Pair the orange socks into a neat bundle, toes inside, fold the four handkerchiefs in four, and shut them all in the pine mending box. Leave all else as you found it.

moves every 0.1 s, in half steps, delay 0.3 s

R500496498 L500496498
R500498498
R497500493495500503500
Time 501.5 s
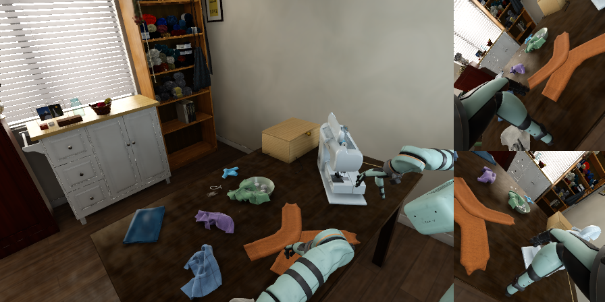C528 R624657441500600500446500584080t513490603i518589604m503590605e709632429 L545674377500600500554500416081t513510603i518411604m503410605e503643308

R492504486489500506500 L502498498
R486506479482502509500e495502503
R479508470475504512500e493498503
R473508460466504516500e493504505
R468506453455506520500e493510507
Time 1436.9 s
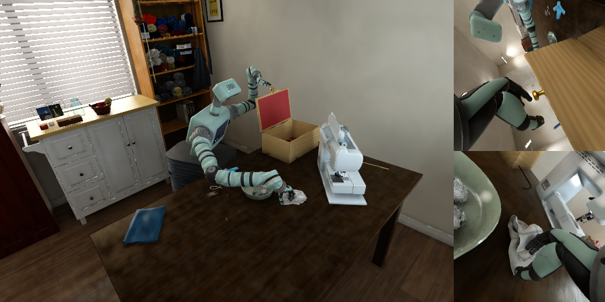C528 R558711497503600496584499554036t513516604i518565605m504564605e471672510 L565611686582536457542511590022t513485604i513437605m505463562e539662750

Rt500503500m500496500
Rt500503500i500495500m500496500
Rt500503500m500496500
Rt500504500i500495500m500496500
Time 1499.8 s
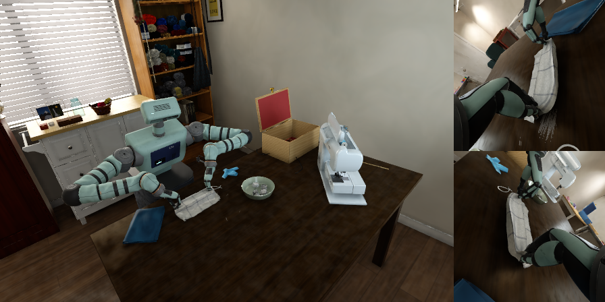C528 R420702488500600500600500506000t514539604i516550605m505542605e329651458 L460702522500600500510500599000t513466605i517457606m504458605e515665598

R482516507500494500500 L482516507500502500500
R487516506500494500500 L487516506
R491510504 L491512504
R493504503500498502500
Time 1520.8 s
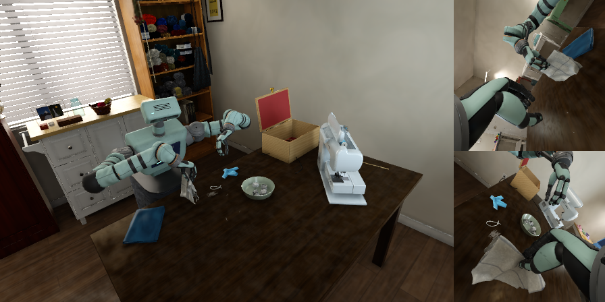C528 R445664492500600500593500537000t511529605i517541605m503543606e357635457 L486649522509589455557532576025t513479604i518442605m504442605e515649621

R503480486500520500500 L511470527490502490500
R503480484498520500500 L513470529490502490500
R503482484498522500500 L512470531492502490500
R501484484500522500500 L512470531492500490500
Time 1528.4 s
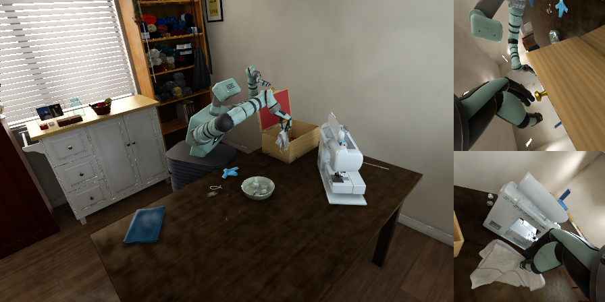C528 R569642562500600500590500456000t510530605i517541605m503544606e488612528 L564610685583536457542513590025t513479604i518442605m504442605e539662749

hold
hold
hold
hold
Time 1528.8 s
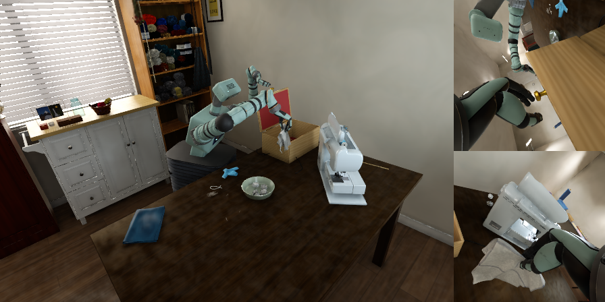C528 R569642562500600500590500456000t510530605i517541605m503544606e488612528 L564610685583536457542513590025t513479604i518442605m504442605e539662749

hold
hold
hold
hold
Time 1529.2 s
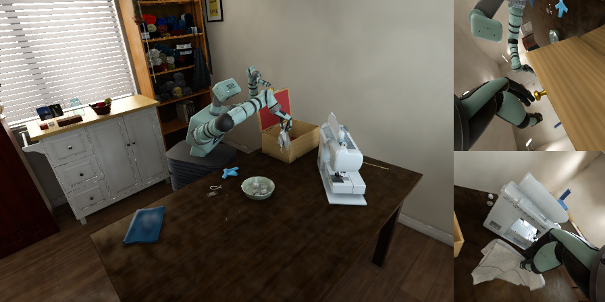C528 R569642562500600500590500456000t510530605i517541605m503544606e488612528 L564610685583536457542513590025t513479604i518442605m504442605e539662749

hold
hold
hold
hold
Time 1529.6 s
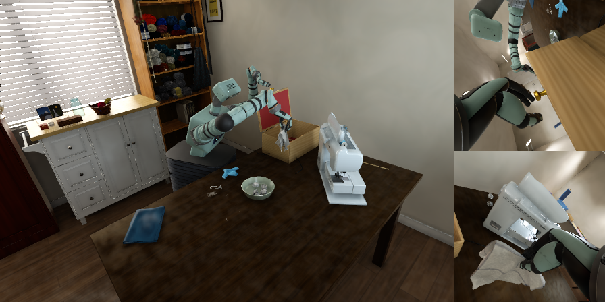C528 R569642562500600500590500456000t510530605i517541605m503544606e488612528 L564610685583536457542513590025t513479604i518442605m504442605e539662749

hold
hold
hold
hold
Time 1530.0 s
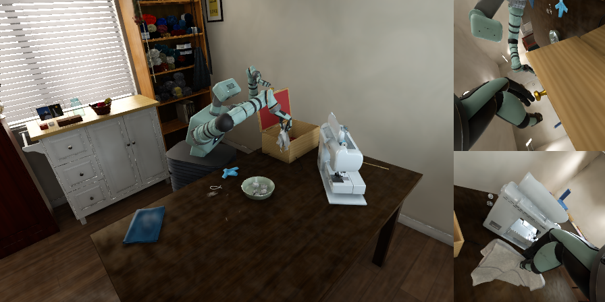C528 R569642562500600500590500456000t510530605i517541605m503544606e488612528 L564610685583536457542513590025t513479604i518442605m504442605e539662749

hold
hold
hold
R506494513502506502500
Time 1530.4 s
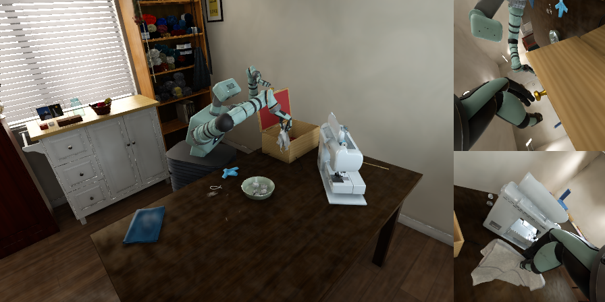C528 R569642562500600500590500456000t510530605i517541605m503544606e488612528 L564610685583536457542513590025t513479604i518442605m504442605e539662749

R513490529504510503500
R515488538502514502500
R517488540501514504500
R516488542503514505500
R516490544506516503500
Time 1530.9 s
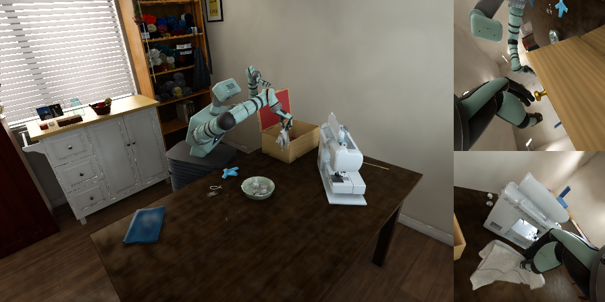C528 R571642565498600501588502452000t510530605i517541605m503544606e491610531 L564610685583536457542513590025t513479604i518442605m504442605e539662749

R515490548504518503500
R517492550503518505500
R516494552505514505500
R518496556505512505500
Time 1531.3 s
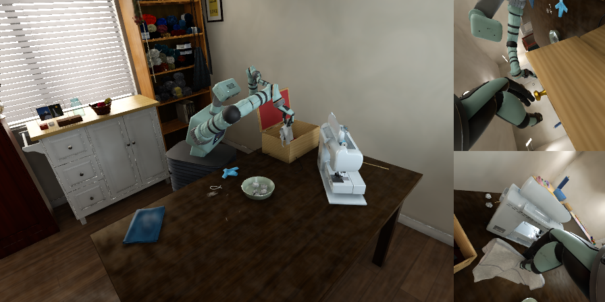C528 R575640575495600504581506442000t510530605i517541605m503544606e498606542 L564610685583536457542513590025t513479604i518442605m504442605e539662749

R517498558505510505500
R516500562506506503500
R516502564506506503500
R514502564505506505500
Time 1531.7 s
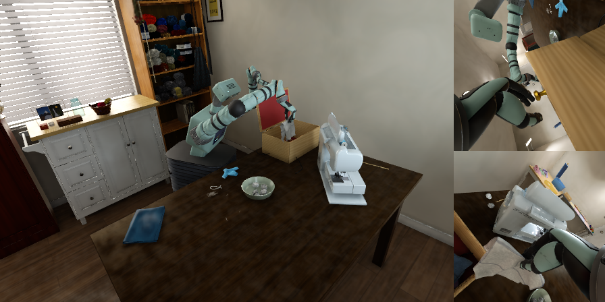C528 R580639587491599508574512433000t509530605i517541605m503544606e505604556 L564610685583536457542513590025t513479604i518442605m504442605e539662749

R510504563505506505500
R507506560506506503500
R502510555507506503500
R496516550507504505500
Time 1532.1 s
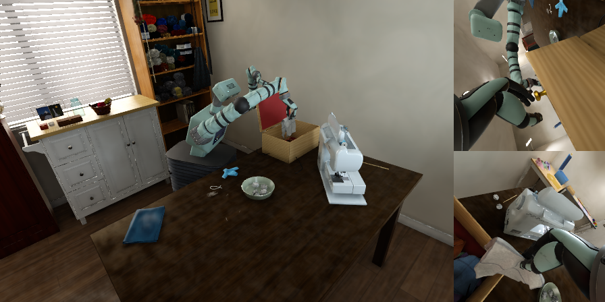C528 R584640602487598513569518430000t509530605i517540605m503544606e511606572 L564610685583536457542513590025t513479604i518442605m504442605e539662749

R494530544509502508500
R490542541509500508500
R485548534511500508500
R483550527511500508500
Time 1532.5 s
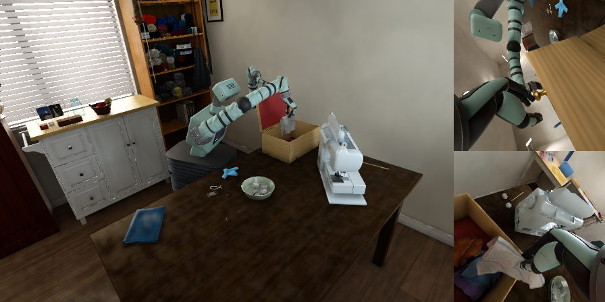C528 R585643615483597518565524428000t509530605i517540605m503544606e514610585 L564610685583536457542513590025t513479604i518442605m504442605e539662749

R482548521511498508500
R482546519511498508500
R480544519509498508500
R478540518509498508500
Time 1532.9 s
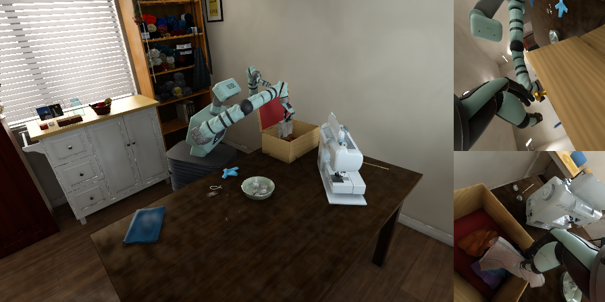C528 R583654623477594525563534430000t509530605i517540605m503544606e516615586 L564610685583536457542513590025t513479604i518442605m504442605e539662749

R478536518509498508500
R479532516509498508500
R477528516507498507500
R477524516507498505500
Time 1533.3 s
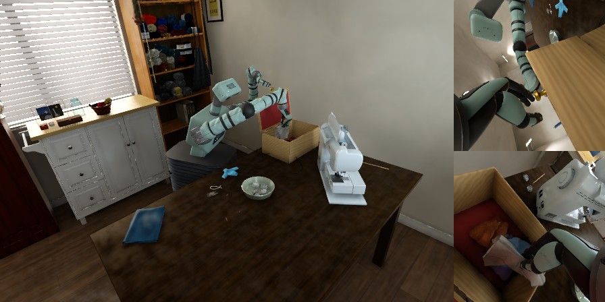C528 R579664628471591531562542434000t509530605i517540605m503544606e518619582 L564610685583536457542513590025t513479604i518442605m504442605e539662749

R484512509
hold
hold
hold
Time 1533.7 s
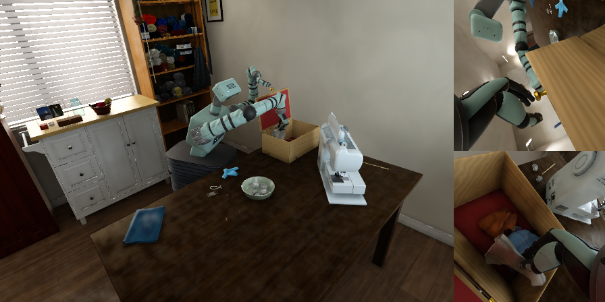C528 R575671633466587536561549438000t509530605i517540605m503544606e520621580 L564610685583536457542513590025t513479604i518442605m504442605e539662749

hold
hold
hold
hold
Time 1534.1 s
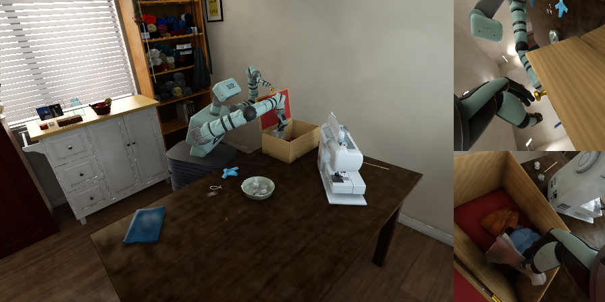C528 R574672633466587536561550438000t509530605i517540605m503544606e520622580 L564610685583536457542513590025t513479604i518442605m504442605e539662749

hold
hold
hold
hold
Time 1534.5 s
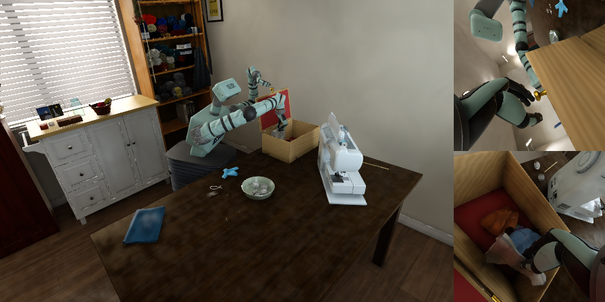C528 R574672633466587536561550438000t509530605i517540605m503544606e520622580 L564610685583536457542513590025t513479604i518442605m504442605e539662749

hold
hold
hold
R494506499
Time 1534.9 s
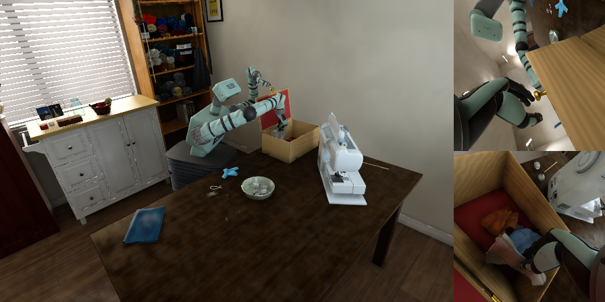C528 R574672633466587536561550438000t509530605i517540605m503544606e520622580 L564610685583536457542513590025t513479604i518442605m504442605e539662749

R492516500
R492520500
R494520499
R497518495498500498500
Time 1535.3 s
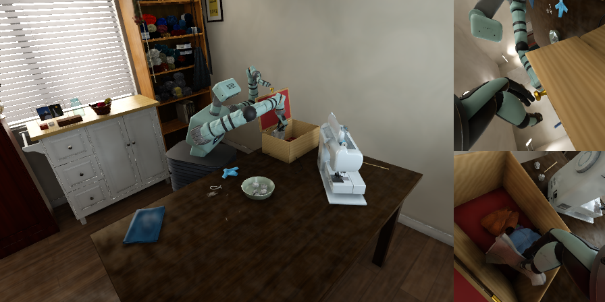C528 R574673633466587536561550438000t509530605i517540605m503544606e520622579 L564610685583536457542513590025t513479604i518442605m504442605e539662749

R499518494495500495500
R504516489493502495500
R507514485493502493500
R507516483492502490500
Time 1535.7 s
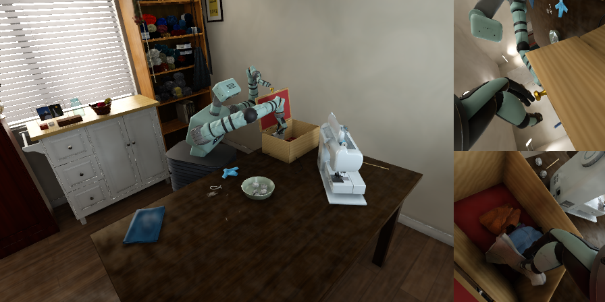C528 R574678633466587535561549438000t509530605i517540605m503544606e520624578 L564610685583536457542513590025t513479604i518442605m504442605e539662749

R507516483491502492500
R509512483491502492500
R507512485491502492500
R507510487492502490500
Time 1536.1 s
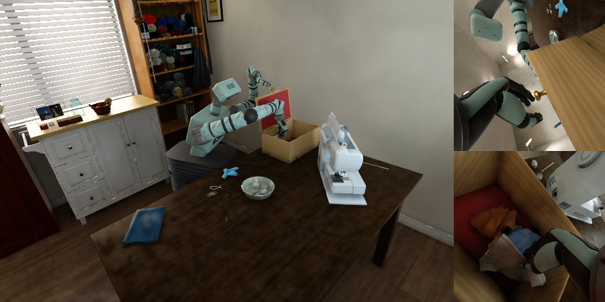C528 R576682630472591531563542434000t509530605i517540605m503544606e521625578 L564610685583536457542513590025t513479604i518442605m504442605e539662749

R507510487492502490500
R509510485489502492500
R509508485489502492500
R509508487492502490500
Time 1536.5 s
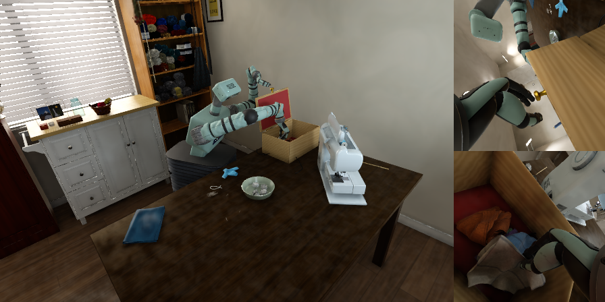C528 R578686626478594525564534431000t509530605i517540605m503544606e521625578 L564610685583536457542513590025t513479604i518442605m504442605e539662749

R507510487492502490500
R507508487491502492500
R509508487491502492500e500502512
R509508485492500490500
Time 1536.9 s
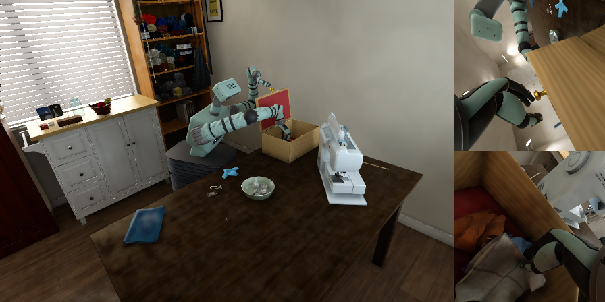C528 R581689623484597518565524428000t509530605i517540605m503544606e521626579 L564610685583536457542513590025t513479604i518442605m504442605e539662749

R507506485492500490500
R507506487491502492500
R507508487491502492500
R506506489491500492500
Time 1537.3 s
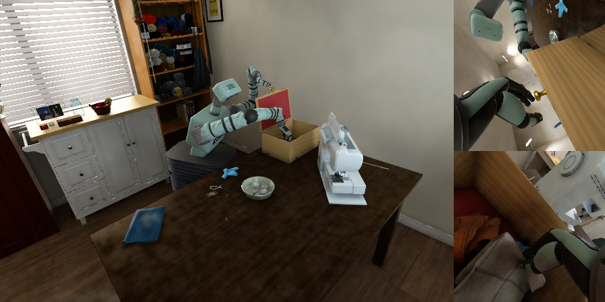C528 R584691620490599512565515426000t509530605i517540605m503544606e521626580 L564610685583536457542513590025t513479604i518442605m504442605e539662749

R506506489491500494500
R506504489493502495500
R506504489495502493500e506520499
R504504489495500493500e509524496
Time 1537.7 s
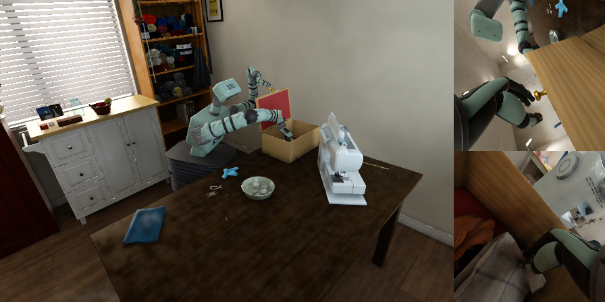C528 R586694617496600505565507425000t509530605i517540605m503544606e521626581 L564610685583536457542513590025t513479604i518442605m504442605e539662749

R504504491495500495500e506520499
Re504514503
hold
hold
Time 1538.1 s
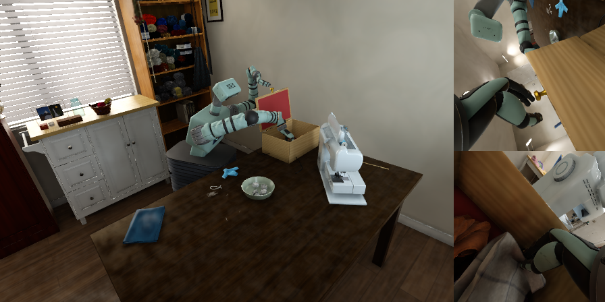C528 R588695615500600500565500424000t509530605i517540605m503544606e522629581 L564610685583536457542513590025t513479604i518442605m504442605e539662749

R496498499
hold
hold
R500502498498500498500
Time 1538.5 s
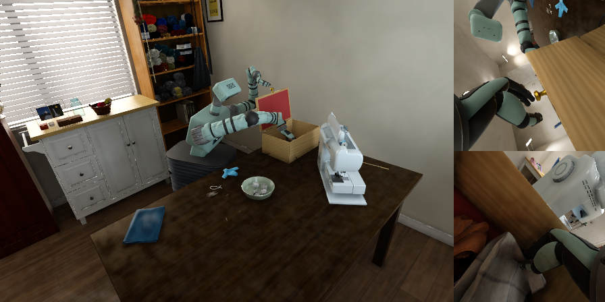C528 R588696615501600499565498424000t509530605i517540605m503544606e522630581 L564610685583536457542513590025t513479604i518442605m504442605e539662749

R502508498
R502512498
R502510498498500500500e506526503
R500504498
R498500500
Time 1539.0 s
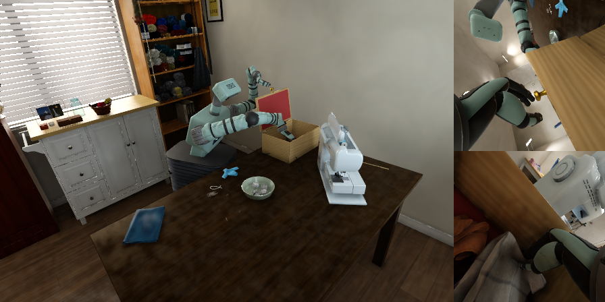C528 R589697614502600498565497424000t509530605i517540605m503544606e523631581 L564610685583536457542513590025t513479604i518442605m504442605e539662749

R498496500500500498500
hold
hold
hold
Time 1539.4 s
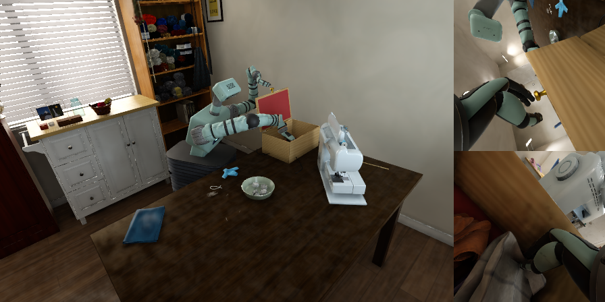C528 R590699614502600497565497424000t509530605i517540605m503544606e523634581 L564610685583536457542513590025t513479604i518442605m504442605e539662749

Rt505523491i499488494m501494496
Rt504510496i500500499m500502498
Rt504496499i501513501m500511499
Rt503490500i501517500m500513500
R496498499t503487500i500517499m500512500
Rt501491501i500509500m500506501
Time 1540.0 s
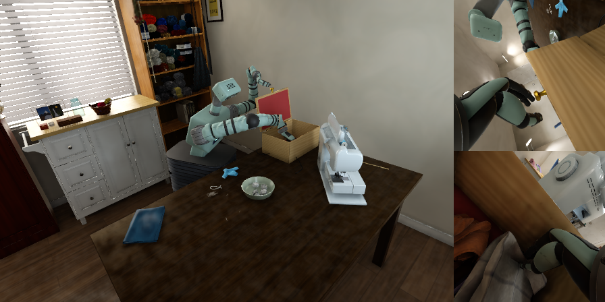C528 R590699614503600497565496424000t509531604i517542605m504545605e523634581 L564610685583536457542513590025t513479604i518442605m504442605e539662749

Rt500497500i500503500m500502500
hold
Ri500499500
R496494499
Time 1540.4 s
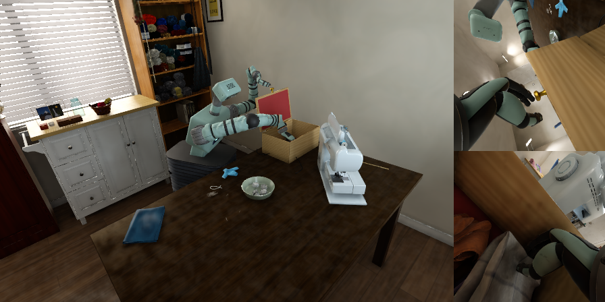C528 R590699614503600497565496424026t513520604i518559605m503559605e523634581 L564610685583536457542513590025t513479604i518442605m504442605e539662749

hold
R496492501
R496490501
R496486501
R496480501
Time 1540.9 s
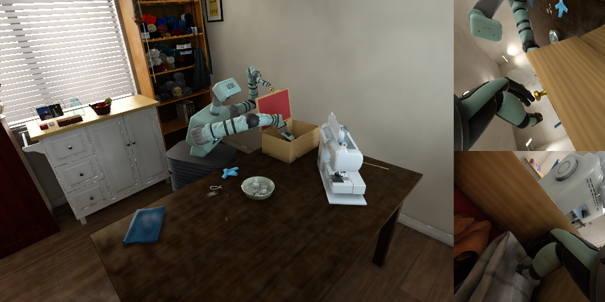C528 R590699614503600497565496424026t513520604i518559605m503559605e523633581 L564610685583536457542513590025t513479604i518442605m504442605e539662749

R496476501
R494472501502500502500
R494464501504500503500
R493456505507500505500
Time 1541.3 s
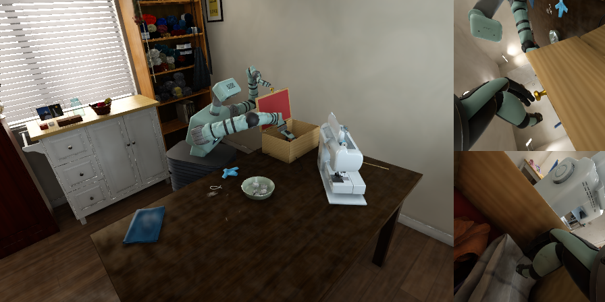C528 R589696615503600497565496424026t513520604i518559605m503559605e523632581 L564610685583536457542513590025t513479604i518442605m504442605e539662749

R490450508512500511500
R484446507514498513500
R478442508516496513500
R474442509517496516500
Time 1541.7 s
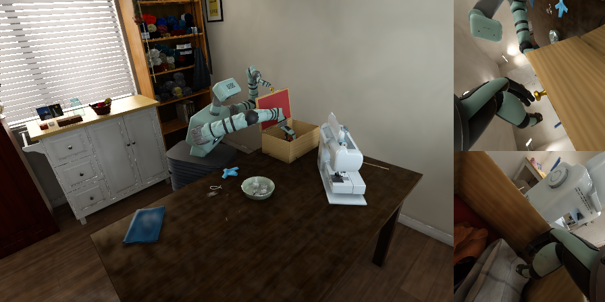C528 R588688616499600502565502424026t513520604i518559605m503559605e522628581 L564610685583536457542513590025t513479604i518442605m504442605e539662749

R470444508519496518500
R468448508519496518500
R467454504519496518500
R468460496515496515500
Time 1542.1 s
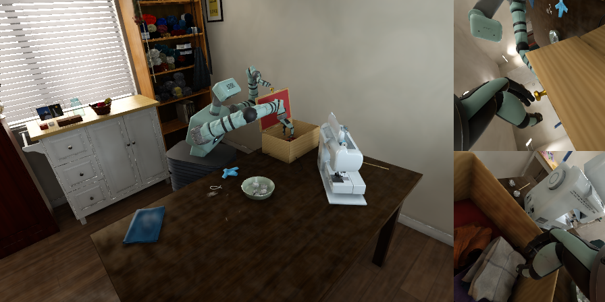C528 R583676619488598514565519427026t513520604i518559605m503559605e520623577 L564610685583536457542513590025t513479604i518442605m504442605e539662749

R472464486512498511500
R478472486509500508500
hold
hold
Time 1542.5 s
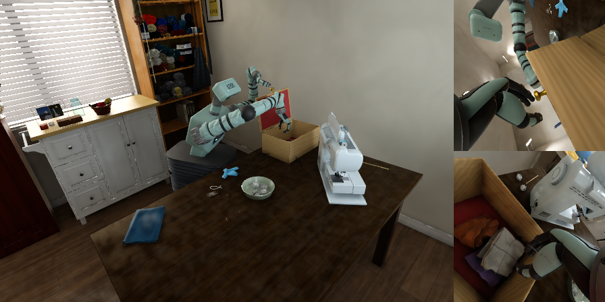C528 R577667620476594526564535432026t513520604i518559605m503559605e518618572 L564610685583536457542513590025t513479604i518442605m504442605e539662749

hold
R491476482494494497500t500494500i500506500m500506500
R484456466492488490500t500488500i500512500m500512500
R480448457490484488500t500483500i500516500m500516500
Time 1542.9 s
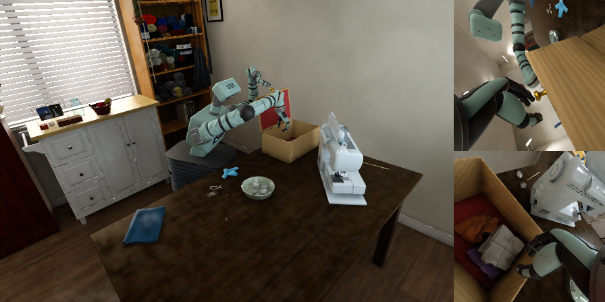C528 R575664619474592529563539433026t513520604i518559605m503559605e516617569 L564610685583536457542513590025t513479604i518442605m504442605e539662749

R481450453488482488500t500482500i500518500m500518500
R479458451488480488500t500483500i500518500m500518500
R477466449491478486500t500485499i500513499m500515500
R477470442492476486500i500508499
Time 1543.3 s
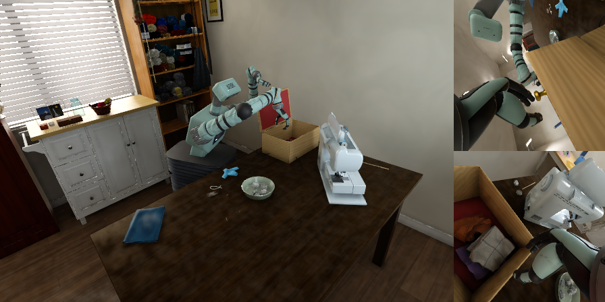C528 R572656611478596520572530438052t513507604i518572605m503572605e513612564 L564610685583536457542513590025t513479604i518442605m504442605e539662749

R475472438494474487500
R474476436494472487500
R474478434492472486500
R474482434493472484500
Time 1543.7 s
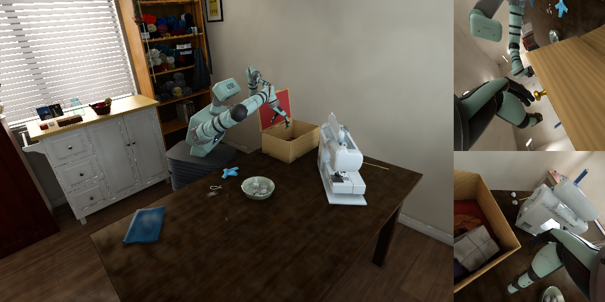C528 R568649599486599510585517450080t513491604i518589604m503589605e506609551 L564610685583536457542513590025t513479604i518442605m504442605e539662749

R472484435493470484500
R470486435492470486500
R471488439494470487500
R472488444499470485500
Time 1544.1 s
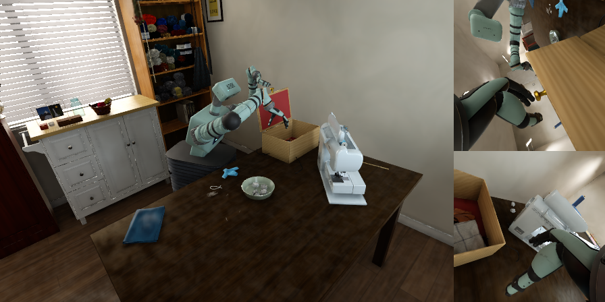C528 R563645584497600503595503470080t512490603i518588605m503590605e496613534 L564610685583536457542513590025t513479604i518442605m504442605e539662749

R472490446500470488500e444548444
R472492446502470488500
R473492450502472488500
R474490454502474490500
